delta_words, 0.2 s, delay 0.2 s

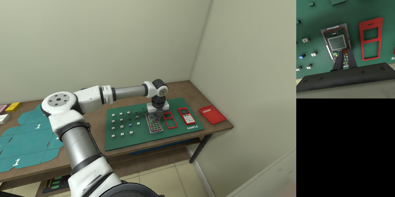R 51 520 415, 0 100 -1, 97 0 23, 14. Base. Camera 568, 0 66 76, 100 0 0

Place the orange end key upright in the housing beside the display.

R right 1 down 5 open 15 B500500500
